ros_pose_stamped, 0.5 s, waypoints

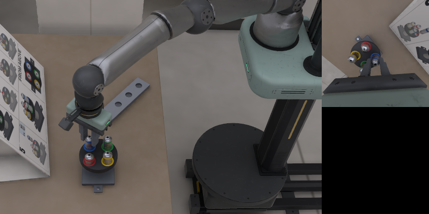R 638 428 112, 0 0 -100, 83 -55 0, 24. Camera 614 1301 1273, -11 -64 -76, -99 7 9
pose: {position: {x: 0.6385, y: 0.4277, z: 0.1122}, orientation: {x: -0.881, y: -0.473, z: -0.001, w: 0.002}}
gripper: {position: 0.0237}

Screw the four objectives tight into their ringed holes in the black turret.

pose: {position: {x: 0.6385, y: 0.4271, z: 0.1125}, orientation: {x: -0.554, y: -0.833, z: 0.000, w: 0.002}}
gripper: {position: 0.0309}
